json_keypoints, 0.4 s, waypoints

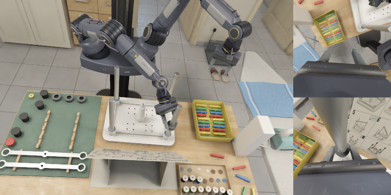R 551 304 161, 60 37 -71, 52 -85 0, 49. L 358 501 381, 0 0 -100, -44 -90 0, 66. Base. Camera 1086 65 1061, -61 10 -79, 0 99 13
{"right": {"points": [478.9, 259.9, 245.9, 533.1, 333.4, 160.9, 568.8, 274.6, 160.6]}, "left": {"points": [357.9, 501.3, 501.0, 339.1, 462.4, 381.1, 376.9, 539.5, 380.9]}, "base": [0.0, 0.0, 0.000]}

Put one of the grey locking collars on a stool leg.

{"right": {"points": [479.3, 259.7, 188.7, 537.8, 326.3, 103.6, 565.1, 281.3, 103.5]}, "left": {"points": [357.8, 501.4, 501.0, 339.1, 462.5, 381.1, 376.9, 539.6, 380.9]}, "base": [0.2, -0.1, 0.000]}
